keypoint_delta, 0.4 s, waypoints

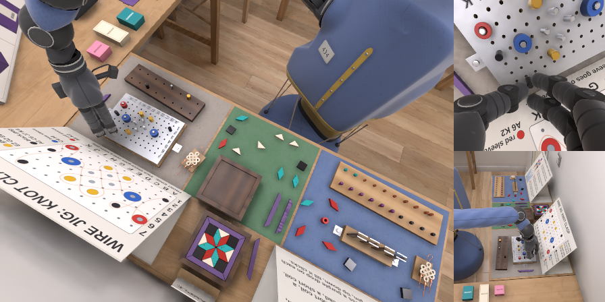R -299 576 273, -1 97 -25, 54 -21 -82, 0, tips 0 -12 177, 15 12 179, -15 8 177. Base. Camera 634, 6 94 34, 100 -6 0

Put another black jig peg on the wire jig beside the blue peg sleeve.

R500503501501500500501500500t500504498i500494498m500500500 B500500500
